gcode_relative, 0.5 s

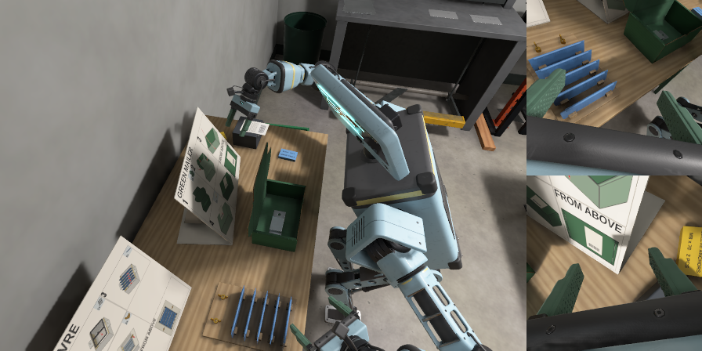R 641 -170 1005, 29 50 -82, 82 -58 -6, 78. L 260 483 1033, 61 -60 -53, -70 -71 0, 110. Base. Camera 350 750 1833, 12 -64 -76, -98 -21 2

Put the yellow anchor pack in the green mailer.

T1 G91 G1 X71.5 Y-66.5 Z-48.5 A-10.2 B5.4 C-15.5 S78.3
